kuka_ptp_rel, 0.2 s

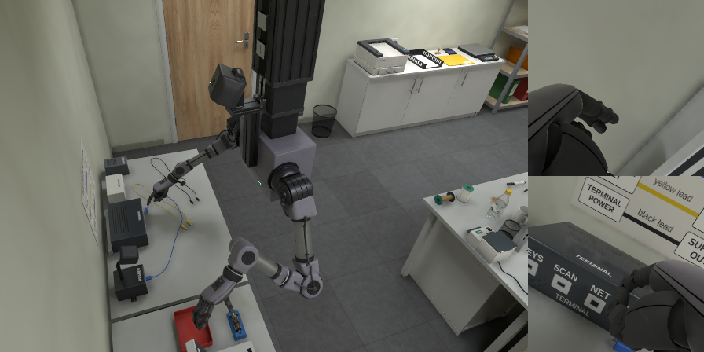R joints -21 44 83 83 -15 -30, 377 -513 88, 26 18 -95, 96 -8 25, 0, tips 33 78 94, 26 110 121, 5 40 64, -11 38 59, -27 36 55. L joints -2 31 142 4 -95 7, 416 401 427, 14 41 -90, -99 3 -14, 96, tips 15 12 123, 26 -105 124, 5 -106 125, -16 -106 122, -40 -102 103. Torso joints 602. Base. Camera 616 982 1535, -39 -66 -65, -89 46 6

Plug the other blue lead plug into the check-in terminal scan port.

R: PTP_REL {A1 8.10, A2 -0.35, A3 -14.58, A4 16.86, A5 -6.62, A6 -20.74}
L: PTP_REL {A1 -0.07, A2 0.11, A3 0.03, A4 0.05, A5 0.03, A6 0.10}
